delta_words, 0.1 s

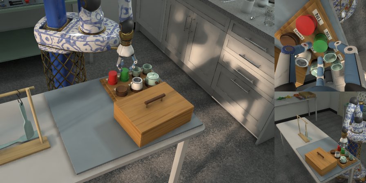R -19 860 1233, 0 100 0, 57 0 82, 52, tips 0 -34 146, 29 18 146, -30 17 146. Base. Camera 979, 4 64 77, 100 -6 0

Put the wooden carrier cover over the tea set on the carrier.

R left 1 up 11 tipaway 0 open 2t500499501i502500501m499501501 B500500500
